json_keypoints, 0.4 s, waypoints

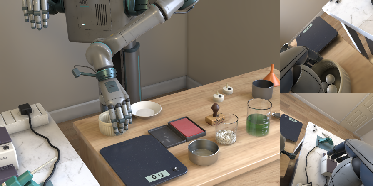R 517 0 334, 0 0 -100, 93 37 0, 93, tips 15 -10 122, 21 103 119, 4 105 123, -13 105 119, -28 101 98. L 571 211 29, -4 -3 -100, -75 -66 5, 83, tips 15 2 122, 21 -99 121, 4 -93 123, -13 -92 119, -28 -93 103. Camera 1627 625 680, -86 -26 -44, -27 96 -4
{"right": {"points": [516.9, -0.1, 453.7, 464.5, -20.9, 333.6, 569.6, 20.9, 333.8], "thumb": [14.8, -9.7, 122.0], "index": [21.3, 103.4, 119.1], "middle": [3.9, 105.1, 122.9], "ring": [-12.6, 105.4, 119.5], "little": [-28.4, 101.5, 98.4]}, "left": {"points": [575.7, 214.8, 148.5, 532.2, 177.1, 31.3, 609.5, 244.8, 26.0], "thumb": [15.2, 1.9, 122.2], "index": [21.1, -98.7, 120.5], "middle": [3.8, -93.3, 123.0], "ring": [-12.8, -92.3, 119.5], "little": [-28.0, -92.9, 102.8]}}

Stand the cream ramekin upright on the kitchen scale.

{"right": {"points": [517.0, -0.1, 453.6, 464.6, -20.9, 333.5, 569.7, 20.9, 333.7]}, "left": {"points": [575.9, 215.6, 168.7, 538.6, 183.4, 50.9, 604.0, 240.6, 46.7], "thumb": [15.4, -19.5, 122.0], "index": [20.1, -87.1, 122.4], "middle": [4.0, -88.6, 123.0], "ring": [-12.8, -92.6, 119.5], "little": [-28.0, -93.1, 102.8]}}
